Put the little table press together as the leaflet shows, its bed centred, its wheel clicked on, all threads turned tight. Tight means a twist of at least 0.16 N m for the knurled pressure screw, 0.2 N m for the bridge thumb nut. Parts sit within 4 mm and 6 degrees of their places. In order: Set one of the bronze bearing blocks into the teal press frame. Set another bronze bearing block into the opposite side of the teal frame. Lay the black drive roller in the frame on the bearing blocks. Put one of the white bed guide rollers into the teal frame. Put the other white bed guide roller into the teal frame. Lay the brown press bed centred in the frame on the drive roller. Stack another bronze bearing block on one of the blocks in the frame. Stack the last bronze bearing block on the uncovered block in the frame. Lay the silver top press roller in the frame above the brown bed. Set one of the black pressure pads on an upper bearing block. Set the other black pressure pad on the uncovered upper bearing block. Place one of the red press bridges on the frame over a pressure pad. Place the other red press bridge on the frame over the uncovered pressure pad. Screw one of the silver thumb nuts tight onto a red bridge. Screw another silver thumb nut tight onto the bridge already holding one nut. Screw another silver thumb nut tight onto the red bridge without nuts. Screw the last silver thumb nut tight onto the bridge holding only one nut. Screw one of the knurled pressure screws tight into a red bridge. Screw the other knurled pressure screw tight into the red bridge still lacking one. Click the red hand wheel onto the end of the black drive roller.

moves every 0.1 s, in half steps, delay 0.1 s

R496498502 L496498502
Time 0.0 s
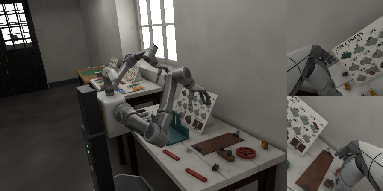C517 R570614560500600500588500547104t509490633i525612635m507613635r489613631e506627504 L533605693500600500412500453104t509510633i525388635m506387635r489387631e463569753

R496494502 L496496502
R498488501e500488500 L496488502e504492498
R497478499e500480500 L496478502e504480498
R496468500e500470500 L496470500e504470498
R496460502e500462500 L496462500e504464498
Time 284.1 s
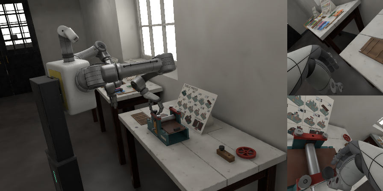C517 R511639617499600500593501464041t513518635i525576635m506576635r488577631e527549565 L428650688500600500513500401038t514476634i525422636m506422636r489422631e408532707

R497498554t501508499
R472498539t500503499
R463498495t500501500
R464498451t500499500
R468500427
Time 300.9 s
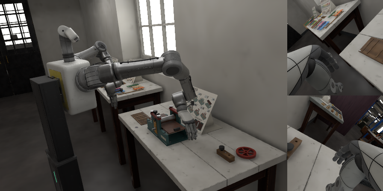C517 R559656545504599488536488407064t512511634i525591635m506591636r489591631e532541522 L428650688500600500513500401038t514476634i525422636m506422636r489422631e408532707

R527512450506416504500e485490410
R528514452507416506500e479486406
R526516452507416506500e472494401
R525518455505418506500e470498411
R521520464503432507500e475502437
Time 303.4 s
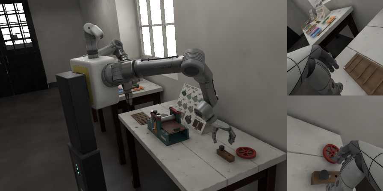C517 R600665541499600500599501489064t512511634i525591635m506591636r489591631e553540503 L459650701500600500514500401038t514476634i525422636m506422636r489422631e438532720

hold
hold
hold
hold
hold
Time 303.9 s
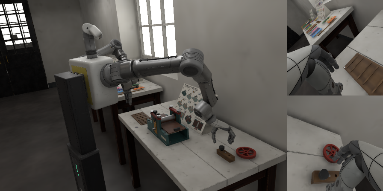C517 R600665541499600500599501489064t512511634i525591635m506591636r489591631e554540504 L459650701500600500514500401038t514476634i525422636m506422636r489422631e438532720

hold
hold
R498512505t500502500i500499500m500499500r500499500
R499528512t501506500i500495500m500495500r500495500
R499534512t501509500i500492500m500492500r500492500
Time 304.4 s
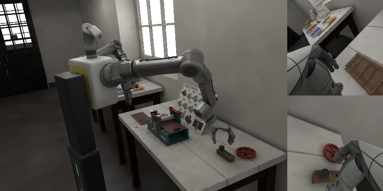C517 R600668542500600500599500489061t512513634i525589635m506590636r489590631e555543505 L458650701500600500514500401038t514476634i525422636m506422636r489422631e438532720

R498534510t502511500i500490500m500490499r500490500
R497530503t502511500i500489500m500489499r500489500
R498524501t502509500i500489500m500489500r500489500
R496514502t501509500i500489500m500489500r500489500
Rt501508500i500495500m500494500r500495500
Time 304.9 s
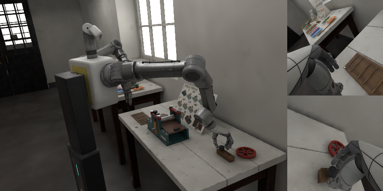C517 R600676543499600500599501489029t515528634i525573635m506573635r489573632e557549509 L458650701500600500514500401038t514476634i525422636m506422636r489422631e438532720

Rt500502500i500495500m500496500r500495500
Ri500498499m500499499r500495500
Rt500508497i499493498m500497498
Rt501517495i499491497m500496498
Rt502519495i499491498m500496499
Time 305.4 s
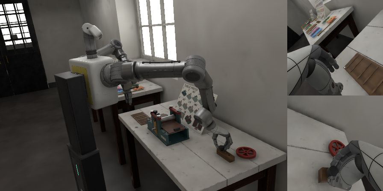C517 R600676543500600500599500489024t515530634i525570635m506571634r489566632e557549509 L458650701500600500514500401038t514476634i525422636m506422636r489422631e438532720

Rt501518495i499489497m500495499
Rt501517495m500494499r500499500
Rt501517495i498487496m500492498
R497496499t501517495r500499500
R497494499t501517495
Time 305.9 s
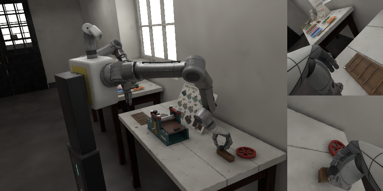C517 R600676543500600500599500489023t515531634i525570635m507571635r489565631e557549509 L458650701500600500514500401038t514476634i525422636m506422636r489422631e438532720

Rt501518495
Rt501518495
Rt501518495
Rt501518495
R498486501t501518495
R496468502t501518495
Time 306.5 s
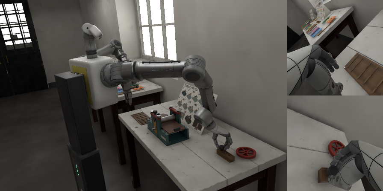C517 R600675543500600500599500489023t515531634i525570635m507570635r489565631e556548509 L458650701500600500514500401038t514476634i525422636m506422636r489422631e438532720

R495440503t501518495
R491410509t501518495e483438477
R480400527500496500500t501518495m500494498
R464410554500490500500t501518495
R451428576500488500500t501518495
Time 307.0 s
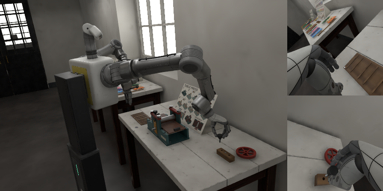C517 R596654549500600500600500492023t515531634i525570635m507570635r489565631e552534502 L458650701500600500514500401038t514476634i525422636m506422636r489422631e438532720

R443448590500486500500t501518495
R439460597498484501500t501518495e518486544
R438466599498482501500t501518495e523488560
R435468598500482500500t501518495e523490564
R433468597501484502500t501518495
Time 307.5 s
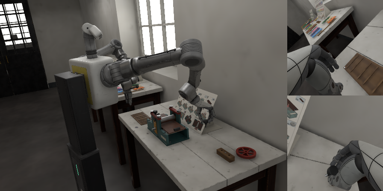C517 R581643575501600499600499507023t515531634i525570635m507570635r489565631e555530513 L458650701500600500514500401038t514476634i525422636m506422636r489422631e438532720

R435466598501484502500t501518495
R437466597500484500500t501518495i498488497
R437464597500484500500t501518495
R438464595501484502500t501518495e510486588
R438462595501484502500t501518495
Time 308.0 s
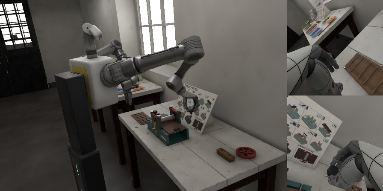C517 R564634602500600500598500522023t515531634i525570636m507570635r489565631e560527533 L458650701500600500514500401038t514476634i525422636m506422636r489422631e438532720

R436462596500482500500t501518494
R438466595500482500500t501518494
R441468591502484499500t501518495
R446484583503486501500t501518495e491496586
R453504570501488502500t501518495
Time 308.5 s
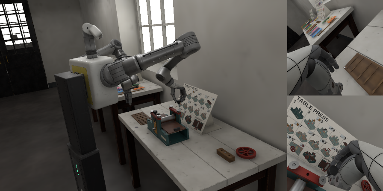C517 R548626627500600500593500537023t515531634i525570636m507570635r489565631e559524557 L458650701500600500514500401038t514476634i525422636m506422636r489422631e438532720

R467522548500492500500t501518495
R485536520t501518495
R496532502t501518495
R498516496t501518495
Rt501518495
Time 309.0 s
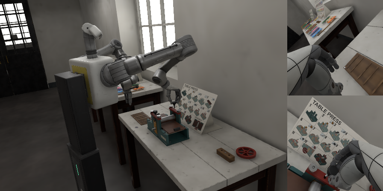C517 R544633634500600499592500540023t515531634i525570636m507570635r489565631e559529567 L458650701500600500514500401038t514476634i525422636m506422636r489422631e438532720

Rt501518495
Rt501518495m500493497
R498502496502500499500t501518495
R499508494505500496500t501518495
R499512494504500494500t501518495
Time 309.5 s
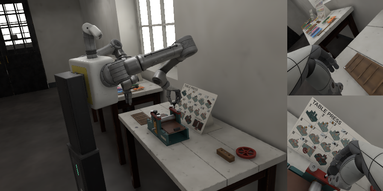C517 R544634634502600501592498540023t515530634i525570636m507570635r489565631e559530566 L458650701500600500514500401038t514476634i525422636m506422636r489422631e438532720

R498514496t501518495
R497514497t501518495
R497512499t501518495
R499510498t501518495
R499508498t501518495
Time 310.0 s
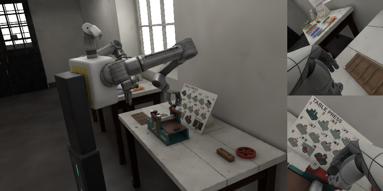C517 R544638633503600502592496540023t515530634i525570636m507570635r489565631e559533568 L458650701500600500514500401038t514476634i525422636m506422636r489422631e438532720

R499506498500510500500t501518495
R497502499500526500500t501518495
R497500499500548500500t501518495
R498500501500572500500t501518495
R498500501500584500500t501518495
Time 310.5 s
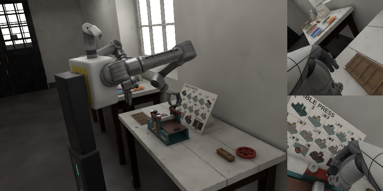C517 R544638633503600501600497506023t515530634i525570636m507570635r489565631e558539575 L458650701500600500514500401038t514476634i525422636m506422636r489422631e438532720

R498500501499582498500t501518495
R498500501499560498500t501518495
R497500499500528500500t501518495
Rt501518495
Rt501517495i498488496
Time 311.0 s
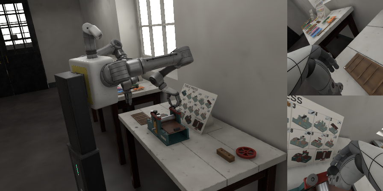C517 R544638633503600499593497463023t515531634i525570636m507570635r489565631e556545581 L458650701500600500514500401038t514476634i525422636m506422636r489422631e438532720

Rt501517495
Rt500509498i499494498m500497499
Rt500500501i501500500m500499500
R489500490501500502500t500499500i500501500m500501500r500501500
R472498473503500505500
R481498463501500506500t500499500i499499500m500501500r500502500
R511498462t500498500r500502500
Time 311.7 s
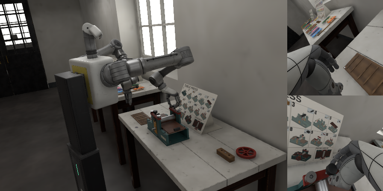C517 R541638630501600500593499463029t515530634i526578637m507572635r489566631e557544578 L458650701500600500514500401038t514476634i525422636m506422636r489422631e438532720

R531498486t499495500i499499499m500505500r500505500
R533500524t499496500i500504499m500504500r500508500
R528500551r500509500
R522498562502500499500i500502500
R509500562t502509499
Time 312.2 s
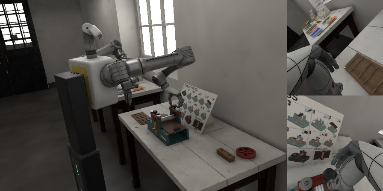C517 R548638634500600500593500464042t513518635i525576635m507576635r489575631e557545579 L458650701500600500514500401038t514476634i525422636m506422636r489422631e438532720

R482500552t501507499
R465498519t500502500
R462496471
R467496438
R469498424t500499500r499493499e513492467
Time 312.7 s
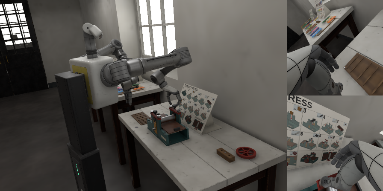C517 R543638639501600500593500464036t515526634i525577636m508580636r489582632e556545582 L458650702500600500514500401038t514476634i525422636m506422636r489422631e438532720

R486500432m498493498e512492468
R515500451i498494499m499495499r500499500
R533500485m500499500
R535500523i500499500
R528500551
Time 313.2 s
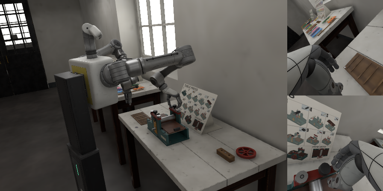C517 R545639628500600500593500464034t514525634i524576635m507576635r489576632e558543576 L458650701500600500514500401038t514476634i525422636m506422636r489422631e438532720

R522498562
R508498560t502509499
R482498552t501507500
R465498519t500502500
R464498470
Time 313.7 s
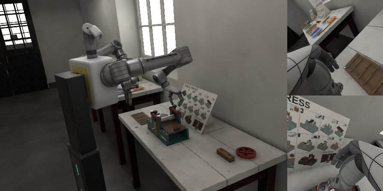C517 R546639643500600500593500463033t515526634i525576636m507576635r489576632e554545586 L458650701500600500514500401038t514476634i525422636m506422636r489422631e438532720

R466498436t500499500
R467500425
R486500432t500499500r500496499
R516500449m499495499r500499500
R533500485m499499499
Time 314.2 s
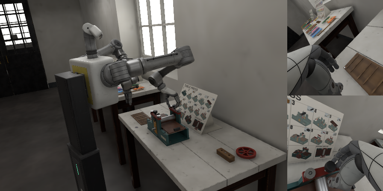C517 R541639628500600501593500464035t514526634i525577636m507576636r489576631e558543576 L458650701500600500514500401038t514476634i525422636m506422636r489422631e438532720

R533500524r500501500
R528500551m500501500
R522498562
R508498560t502509499
R482498552t501507499
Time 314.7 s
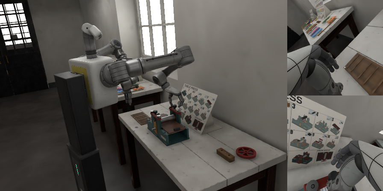C517 R549639638500600500593500464037t514523634i525576636m506576635r489577631e556545582 L458650701500600500514500401038t514476634i525422636m506422636r489422631e438532720

R465498519t500502500
R462498471
R467498438t500499500
R469500424t500499500r499493499
R485500430m499493499
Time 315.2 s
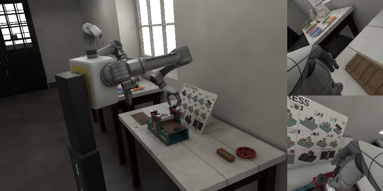C517 R542639635501600501593500464038t514526634i526578636m507583636r489578632e556544581 L458650701500600500514500401038t514476634i525422636m506422636r489422631e438532720

R514500449m500495499r500499500
R534500484i499496499m500499500
R535500523i500499500
R526500552
R522498562i500501500
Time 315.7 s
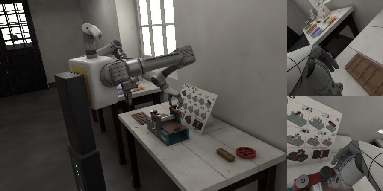C517 R547639631499600500593501464040t513519635i525575635m506576635r489576631e557544578 L458650701500600500514500401038t514476634i525422636m506422636r489422631e438532720

R508498560t502509499
R482498552t501507499
R465498519t500502500
R462498471
R467498438t500499500
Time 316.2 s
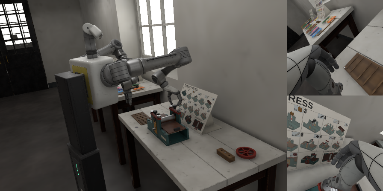C517 R545639642500600500593500464033t515526634i525576635m506576635r489581632e555545585 L458650702500600500514500401038t514476634i525422636m506422636r489422631e438532720

R469500424t500499500r499493499
R485500430
R514500449i499495499m500495498r500499500
R533500485m500499499r500501500
R536500525i500499500r500501500
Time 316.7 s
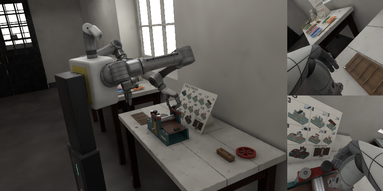C517 R543639627500600501593500464034t514525634i525576635m507575635r489576631e558543575 L458650701500600500514500401038t514476634i525422636m506422636r489422631e438532720

R528500551
R522498562m500501501
R508498560t502510499
R482498550
R465498519t500502500
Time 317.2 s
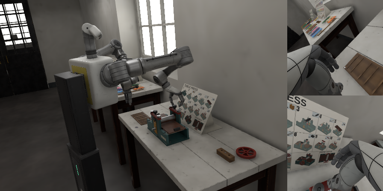C517 R548639641500600500593500463035t514525634i525576635m507577635r489577631e555545585 L458650701500600500514500401038t514476634i525422636m506422636r489422631e438532720

R462496471t500499500
R467498438
R469500424r499493499
R486500432m499493498r500496499
R514500449m499495498r500499500
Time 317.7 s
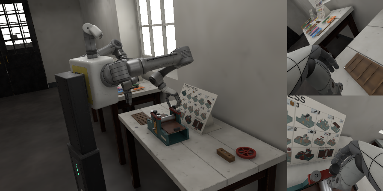C517 R541639631501600501593500464038t514525634i526581636m507578636r488577631e557544579 L458650701500600500514500401038t514476634i525422636m506422636r489422631e438532720

R533500485i499496500m500499500
R535500523i500499500
R516500539
R492498530i500501500
R484498514t501507500
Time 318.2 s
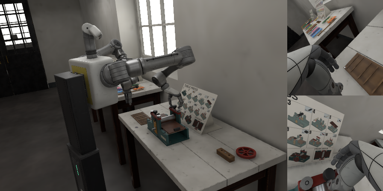C517 R546639632500600500593500464039t514520634i525575635m507576635r489577631e557544579 L458650701500600500514500401038t514476634i525422636m506422636r489422631e438532720

R490498502t501505500
Rt500501500
hold
hold
hold
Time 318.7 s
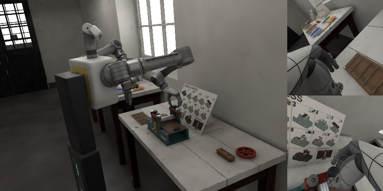C517 R545639634500600500593500464034t514525634i525576636m507576636r489576631e557544580 L458650701500600500514500401038t514476634i525422636m506422636r489422631e438532720

hold
R499500498
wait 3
R478498481
R464498466
R491500462
